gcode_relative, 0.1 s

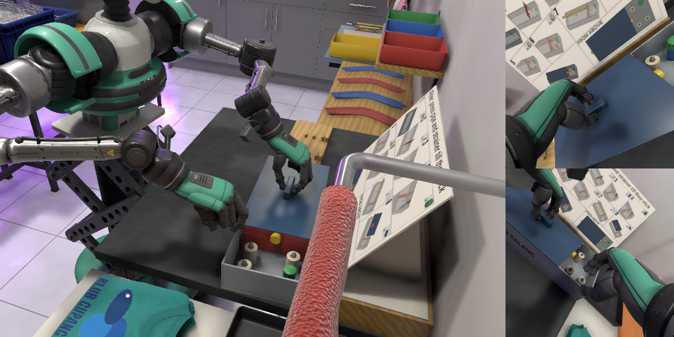R 521 -291 133, 18 8 -98, 91 37 20, 28, tips 15 25 125, 23 68 125, 6 68 125, -10 40 66, -21 39 60. L 575 -64 95, 0 -1 -100, -99 -17 0, 15, tips 16 -32 124, 24 -62 125, 7 -62 125, -10 -43 56, -22 -42 51. Base. Camera 800 -797 664, -33 75 -57, 90 43 4

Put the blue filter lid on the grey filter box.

T2 G91 G1 X0.0 Y0.0 Z0.0 A0.0 B0.0 C0.0 S23.6
T2 M100 (thumb) 0.0 5.3 0.1
T2 M100 (index) 0.1 -4.0 0.1
T2 M100 (middle) -0.1 -4.0 -0.1
T2 M100 (ring) 0.1 1.2 1.1
T2 M100 (little) -0.3 1.0 1.0
